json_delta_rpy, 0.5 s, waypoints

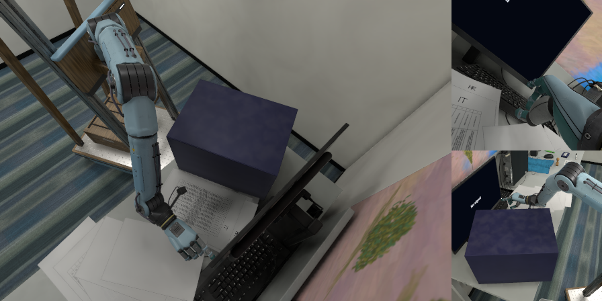R 793 -651 80, 60 -28 -75, 68 -31 66, 35, tips 21 25 125, 21 106 124, 5 45 116, -11 44 112, -23 46 102. Camera 878 -707 946, -13 45 -89, 95 30 2

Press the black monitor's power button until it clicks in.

{"arm": {"position": {"x": -73.7, "y": 40.1, "z": 18.3}, "rotation": {"roll": 0.1, "pitch": 0.2, "yaw": -0.1}, "grip": 0.37, "thumb": {"thumb_x": -0.6, "thumb_y": -0.2, "thumb_z": -0.7}, "index": {"index_x": 0.0, "index_y": 0.1, "index_z": 0.0}, "middle": {"middle_x": 0.2, "middle_y": 0.0, "middle_z": -0.1}, "ring": {"ring_x": -0.2, "ring_y": -0.3, "ring_z": -0.2}, "little": {"little_x": 0.5, "little_y": 0.1, "little_z": 0.8}}}
